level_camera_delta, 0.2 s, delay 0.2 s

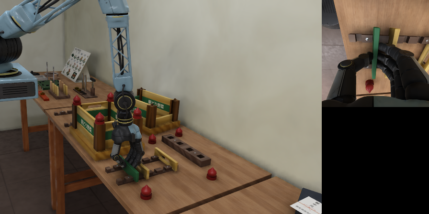R -96 596 1108, 7 100 5, 82 -9 56, 7, tips 0 -17 175, 30 14 178, 0 14 178, -30 13 178. Base. Camera 648, 2 30 95, 100 -7 0

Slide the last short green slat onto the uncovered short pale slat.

R500499500500500500493t500523489i500487494m500488495r500486494 B500500500
